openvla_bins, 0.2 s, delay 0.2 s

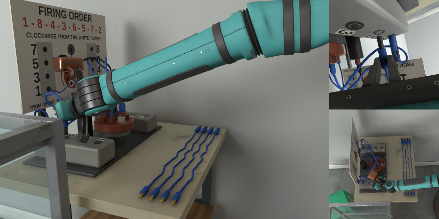R -296 25 812, -60 26 75, -75 15 -65, 15. Camera 1142, 0 -97 -22

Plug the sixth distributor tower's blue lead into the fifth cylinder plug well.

128 131 129 128 128 128 0
